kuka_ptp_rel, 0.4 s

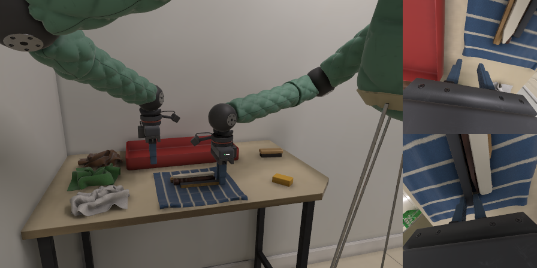R joints 54 20 -94 105 53 -83 26, 550 98 17, 0 0 -100, 88 -48 0, 17. L joints 72 46 -102 99 72 -68 -60, 739 240 71, 0 0 -100, -89 46 0, 36. Torso joints 865. Base. Camera -55 697 417, 73 -62 -28, -65 -76 0

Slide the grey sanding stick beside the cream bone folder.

R: PTP_REL {A1 -0.01, A2 0.06, A3 -0.02, A4 -0.03, A5 0.05, A6 -0.01, A7 -0.05}
R: GRIP(31.9)
